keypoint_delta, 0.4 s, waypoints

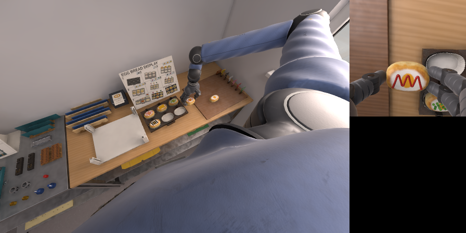R 116 762 578, 1 100 0, -87 1 -48, 72, tips 0 -49 177, 15 46 178, -15 45 178. Base. Head -31 60. Camera 860, 0 87 49, 100 0 0

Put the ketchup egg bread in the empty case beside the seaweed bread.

R418509450497500494504500501t500501500i500499500m500499500 B500500500
